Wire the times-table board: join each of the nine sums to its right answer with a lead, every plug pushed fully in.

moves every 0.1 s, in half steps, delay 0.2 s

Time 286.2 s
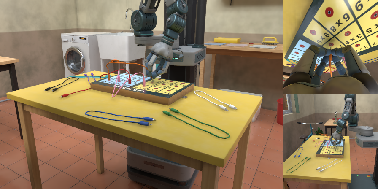C518 R512564542458590492451469419010t500488654i512500655m500516655r481500656e524446582

Rt499501500i500503500m495484491r518503490
Rt499501500i500503500m495484491r518503490
Rt499501500i500503500m495484491r519504490
R500502500t499501499i500503500m495484491r519504489
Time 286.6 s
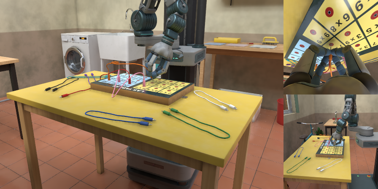C518 R512564542458590492451469419010t500488654i512500654m500516655r481500656e524446582

R502508498t499501499i500503500m495484491r519504489
R502512496t499501499i500503500m495484491r519504489
R498512496t499501500i500503500m495484491r519504489
R494512498t499501500i500503500m495484491r519504489
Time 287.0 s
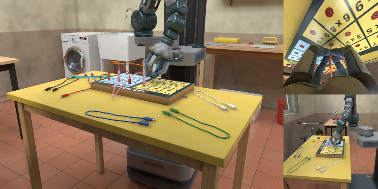C518 R513565542458590492451469419010t500488654i513500654m500516655r482500656e525446581

R492510499t499501500i500503500m495484491r519504489
R492508499t499501499i500503500m495484491r519504489
R494506500t499501499i500503500m495484491r519504489
R498506500t499501499i500503500m495484491r519504489
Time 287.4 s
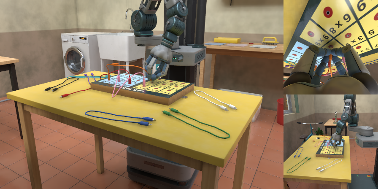C518 R512568542458590492451469419010t500488654i513500654m500516655r482500656e525447579

R500506500t499501500i500503500m495484491r519504489
R504504500502498496500t499501500i500503500m495484491r519504489
R506500502503498486500t499501500i500503500m495484491r519504489
R508498501504500474500t499501500i500503500m495484491r519504489
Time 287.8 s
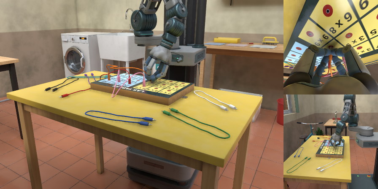C518 R511569542458590492451469419010t500488654i512500654m500516655r481500656e526448579

R508498501508500465500t499501500i500503500m495484491r518504489
R508498501506500468500t500504498i490500495m500486493r515500493
R508498499503498480500i490500494r514500493
R508500499501498492500i491500495
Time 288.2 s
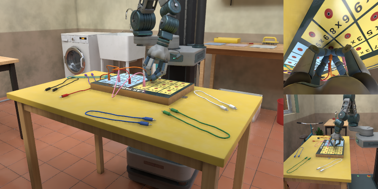C518 R512568542472596495447480418010t500488654i513500654m500517655r482500655e517445582

Ri493500496
hold
R502502502
R502502502502500498500
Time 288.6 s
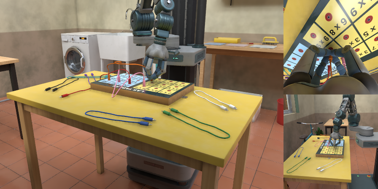C518 R513568542480598496446485417008t500489653i510500653m500516655r482500655e514445584

R502502502503500486500
R504502502506500472500
R500500500506500472500
R500502500505500478500
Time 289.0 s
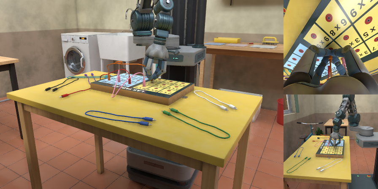C518 R513568542483599497445488417008t500489653i510500653m500516655r483500655e512445584

R502504500
hold
Rr513500494
hold
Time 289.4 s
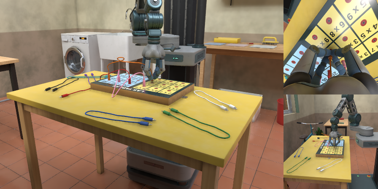C518 R514568542498600500444499417007t500489653i510500653m500515655r483500655e506445585

R502504502
hold
hold
R504504500
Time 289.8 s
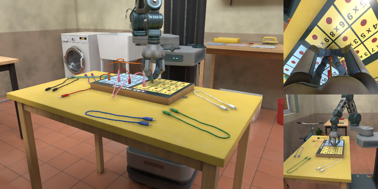C518 R514568542499600500444499417007t500489653i510500653m500515655r483500655e506445585

Rt500509494i484500489m500478486r523500486
R504506500t500517488i473500478m500467475r534500475
R504510500t500518488i472500478m500466475r534500475
R504514500r534500475
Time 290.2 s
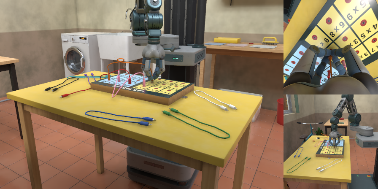C518 R514568542499600500444499417006t500490653i509500652m500515654r484500655e506445584

R504518500
R504518502
R504524502
R504528502m500467475
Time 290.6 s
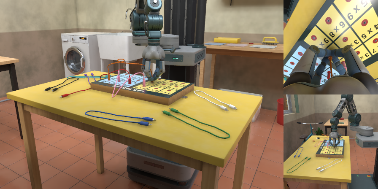C518 R514569542498600500444499417005t500490652i509500652m500514654r484500654e507445583

R502526500
R502528502t500516489
R502530502
hold
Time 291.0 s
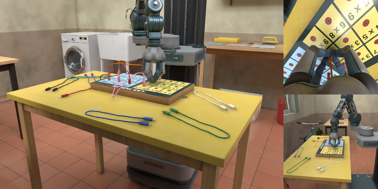C518 R514571542498600499444498417004t500491652i508500652m500514654r484500654e507446582

R502528502
R502520502
R502510502
R502506502
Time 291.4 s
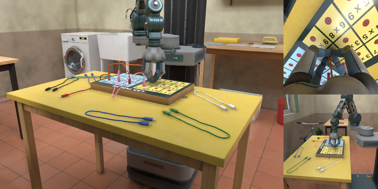C518 R514571542498600499444498417004t500490652i508500652m500514653r484500654e507446582

R502502502
hold
hold
R502498502
R502496502
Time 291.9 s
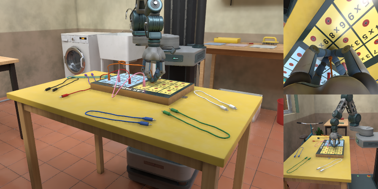C518 R514571542498600500444499417005t500490652i509500652m500514654r484500654e507446582

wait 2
R500498500t500509495i485500490m500482489r519500489
Rt500500499i500500499m500500499r500500499
R500500500500500498500t500498500i502500500m500502500r498500500
Rt500496500i504500500m500504500r496500500
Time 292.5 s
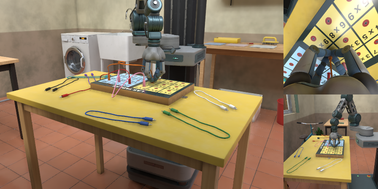C518 R514570542499600500444499417005t500490652i509500652m500514654r484500654e507446582

R498500500t500497500i503500500
hold
R500496500t500496502i505500502m500502501r499500501
R500492500t500493504i508500504m500504502r498500502
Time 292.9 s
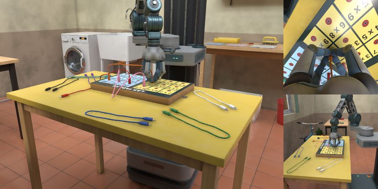C518 R514570542500600500444500417013t500487652i512500652m500518654r480500655e507446582

R500482500t500491504i510500504m500505503r497500502
R500476500t500493503i508500503m500505502r496500502
R500476500t500495501i506500502
R500476500t500497501
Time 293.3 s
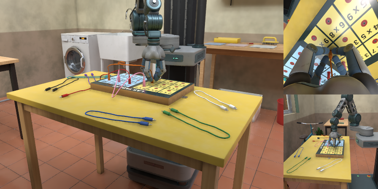C518 R514568542500600500444500417022t500480656i519500655m500521656r478500656e506445584

R500456500
R502432498500498500500
R505418486500490500500m500501500
R510418465500480500500
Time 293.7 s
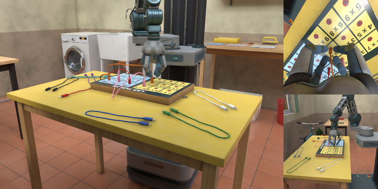C518 R514562542500600500444500417031t500475657i524500657m500525657r475500657e505442589

R517440433502464500500
R524464406502450502500i501500500
R528486388502442502500
R528496382500438500500
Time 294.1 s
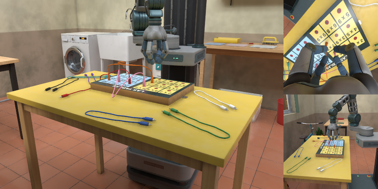C518 R516545532500600500461500408032t500475657i525500657m500525657r475500657e506441589

R528500382500436500500
R526502380498436500500
R528506380498436500500e528550404
R526514380498436500500e528560404
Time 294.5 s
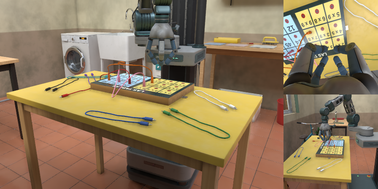C518 R522543511500600501500501400032t500475657i525500657m500525657r475500657e510446574

R526536378498438500500
R526558378498438500500
R524574380498438500500
R522580386496442500500
